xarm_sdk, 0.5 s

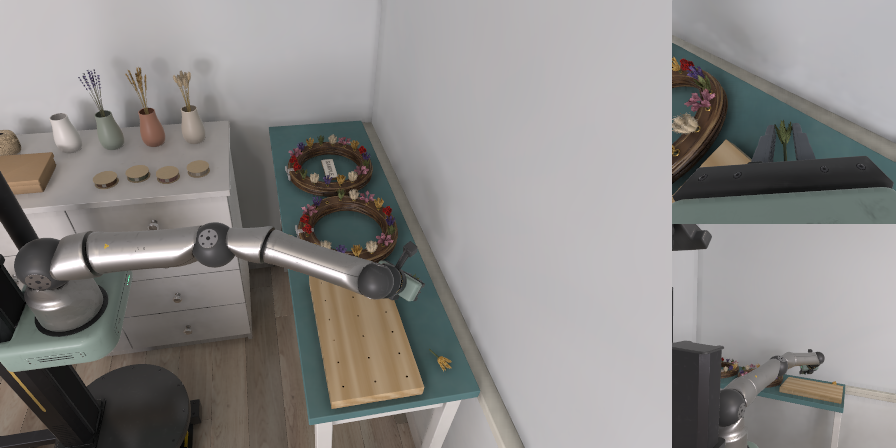R 882 -82 60, 60 48 -64, 63 -78 0, 24. Base. Camera 541 -793 928, 14 73 -67, 98 -17 2
arm.set_servo_cartesian([881.6, -81.9, 59.9, 179.7, -50.2, 39.1])
arm.set_gripper_position(183)
base.move(0.0, 0.0, 0.0)

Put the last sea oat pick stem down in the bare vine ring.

arm.set_servo_cartesian([788.6, -111.9, 92.4, 180.2, -49.8, 47.4])
arm.set_gripper_position(168)
base.move(-0.1, 0.0, 0.0)
